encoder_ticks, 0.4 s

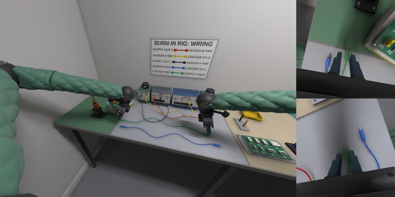R joints 106 46 -116 122 -92 92 -9, 635 -236 50, -4 -34 -94, -99 13 -1, 21. L joints 110 57 -122 126 83 -90 159, 616 336 51, -1 34 -94, 100 3 1, 21. Torso joints 564. Base. Camera 147 22 542, 82 20 -54, 24 -97 0
3250,2572,728,3432,1000,3090,1946,21,3304,2700,664,3477,2987,1022,3851,21,564,0,0,2048

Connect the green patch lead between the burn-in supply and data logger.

3221,2565,720,3425,977,3071,1960,21,3274,2682,652,3447,2991,1037,3929,21,564,0,0,2048
